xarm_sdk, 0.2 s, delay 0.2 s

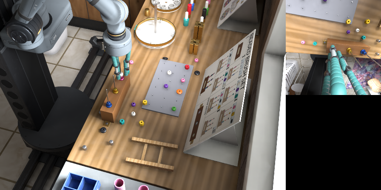R 469 -102 99, 0 0 -100, 77 -64 0, 25. Base. Camera 838 -956 1122, -19 59 -78, 96 29 -2
arm.set_servo_cartesian([469.1, -101.7, 99.3, -180.0, 0.0, 50.4])
arm.set_gripper_position(163)
base.move(0.0, 0.0, 0.0)

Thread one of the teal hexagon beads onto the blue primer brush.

arm.set_servo_cartesian([469.0, -101.9, 130.4, -179.9, 0.0, 50.4])
